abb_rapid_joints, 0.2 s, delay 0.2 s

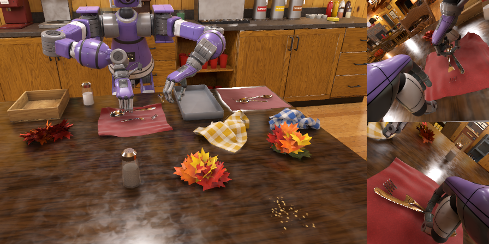R joints 120 26 -99 100 47 -70 81, 584 -15 782, 0 0 -100, 100 8 0, 0, tips 18 37 106, 20 52 108, 6 44 66, -10 42 59. L joints 116 45 -81 73 118 -60 -53, 628 165 849, 5 -13 -99, -34 93 -14, 31, tips 15 -23 124, 21 -69 125, 4 -70 125, -13 -70 122. Torso joints 293. Base. Camera 1669 21 1258, -89 15 -44, 17 99 0
T_ROB_R: MoveAbsJ [120.1,26.1,-99.1,100.3,46.5,-70.3,80.8], vmax, fine, tool0;
T_ROB_R: g_MoveTo 0.0;
T_ROB_R: Set_thumb [17.6,37.4,105.6];
T_ROB_R: Set_index [19.8,51.6,107.7];
T_ROB_R: Set_middle [6.4,44.1,66.3];
T_ROB_R: Set_ring [-9.8,41.5,58.9];
T_ROB_L: MoveAbsJ [116.2,45.5,-81.1,72.5,117.5,-59.6,-52.6], vmax, fine, tool0;
T_ROB_L: g_MoveTo 31.1;
T_ROB_L: Set_thumb [14.9,-23.5,123.8];
T_ROB_L: Set_index [20.7,-69.3,125.1];
T_ROB_L: Set_middle [4.0,-69.9,125.1];
T_ROB_L: Set_ring [-12.7,-70.3,121.9];
Set_torso [292.8];
Set_base [0.0,0.0,0.0];

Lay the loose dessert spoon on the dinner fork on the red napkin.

T_ROB_R: MoveAbsJ [119.3,25.5,-99.1,98.0,46.0,-68.9,79.9], vmax, fine, tool0;
T_ROB_R: g_MoveTo 0.4;
T_ROB_R: Set_thumb [17.8,40.1,104.4];
T_ROB_R: Set_index [20.2,48.5,105.6];
T_ROB_R: Set_middle [6.4,44.0,65.7];
T_ROB_R: Set_ring [-9.9,41.5,59.0];
T_ROB_L: Set_thumb [15.0,-23.4,123.8];
T_ROB_L: Set_index [20.6,-69.3,125.1];
T_ROB_L: Set_middle [4.0,-70.0,125.1];
T_ROB_L: Set_ring [-12.7,-70.4,121.8];
